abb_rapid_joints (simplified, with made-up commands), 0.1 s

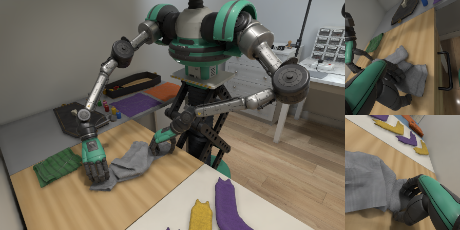R joints 80 -3 -137 29 -5 38 98, 592 28 779, 2 4 -100, 29 95 5, 45, tips 15 17 125, 21 77 125, 4 77 125, -13 78 122, -28 79 109. L joints 46 60 -85 118 40 -31 15, 349 101 777, 2 -3 -100, -57 82 -3, 40, tips 15 -19 124, 21 -74 125, 4 -75 125, -12 -75 122, -28 -77 109. Torso joints 304. Base. Camera 772 616 1330, -59 -63 -50, -71 70 -5
T_ROB_R: MoveAbsJ [80.0,-2.5,-136.9,28.9,-4.5,37.7,98.3], v10, fine, tool0;
T_ROB_R: g_MoveTo 45.4;
T_ROB_R: Set_thumb [14.6,16.7,124.6];
T_ROB_R: Set_index [20.9,77.2,125.2];
T_ROB_R: Set_middle [4.3,77.0,125.3];
T_ROB_R: Set_ring [-12.7,77.8,121.9];
T_ROB_R: Set_little [-28.0,79.3,109.5];
T_ROB_L: MoveAbsJ [45.7,60.5,-85.1,117.8,39.6,-31.3,15.5], v10, fine, tool0;
T_ROB_L: g_MoveTo 39.8;
T_ROB_L: Set_thumb [15.1,-19.4,124.0];
T_ROB_L: Set_index [21.0,-74.0,125.3];
T_ROB_L: Set_middle [3.9,-74.5,124.9];
T_ROB_L: Set_ring [-12.2,-74.6,121.7];
T_ROB_L: Set_little [-27.8,-76.9,109.4];
Set_torso [303.8];
Set_base [0.0,0.0,0.0];

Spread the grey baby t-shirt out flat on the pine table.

T_ROB_R: MoveAbsJ [78.7,-2.9,-135.5,26.9,-6.2,38.5,98.4], v80, fine, tool0;
T_ROB_R: g_MoveTo 45.2;
T_ROB_R: Set_thumb [14.7,16.4,124.6];
T_ROB_R: Set_index [20.9,76.9,125.2];
T_ROB_R: Set_middle [4.4,77.1,125.3];
T_ROB_R: Set_ring [-12.7,78.0,121.9];
T_ROB_R: Set_little [-28.0,79.5,109.5];
T_ROB_L: MoveAbsJ [45.4,60.2,-85.2,117.3,39.4,-31.0,15.5], v30, fine, tool0;
T_ROB_L: Set_thumb [15.1,-19.2,124.0];
T_ROB_L: Set_index [21.1,-73.8,125.3];
T_ROB_L: Set_middle [3.8,-74.9,125.0];
T_ROB_L: Set_ring [-12.6,-75.1,121.7];
T_ROB_L: Set_little [-27.8,-76.6,109.4];
Set_base [0.0,-0.1,0.0];
